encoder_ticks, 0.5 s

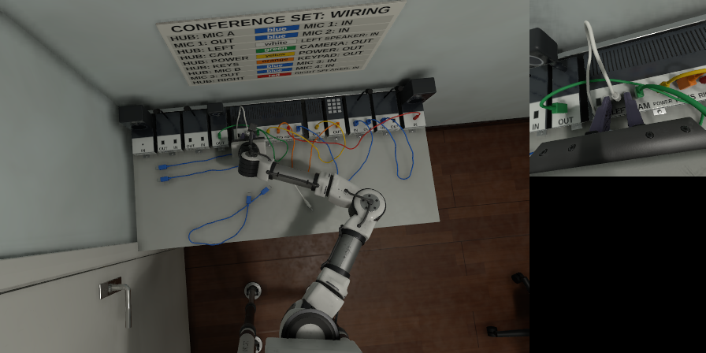R joints 35 79 -101 109 41 -71 76, 800 183 50, 59 8 -80, 14 -99 0, 23. Torso joints 674. Base. Camera 489 109 1319, 13 1 -99, 4 -100 0
2445,2951,897,3289,2511,1236,2917,23,674,0,0,2048

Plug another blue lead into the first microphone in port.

2457,2966,923,3329,2546,1197,2920,23,674,0,0,2048
